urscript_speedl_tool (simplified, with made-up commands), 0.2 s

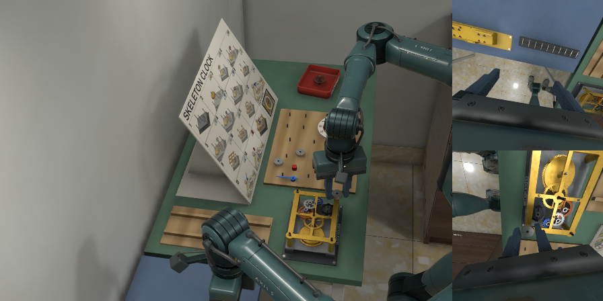R 188 1066 991, 0 100 0, -99 1 -12, 29. L -51 967 634, 0 100 0, 22 0 97, 110. Base. Camera 1139, -4 68 73, 100 7 0

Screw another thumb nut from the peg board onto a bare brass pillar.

right: speedl(in_tool([-0.005, 0.002, -0.061, 0.00, 0.00, -0.04]), a=5)
right: rq_move(187)
left: speedl(in_tool([0.000, 0.000, 0.000, 0.00, 0.00, 0.00]), a=5)
left: rq_move(0)
set_base([0.000, 0.000, 0.00])
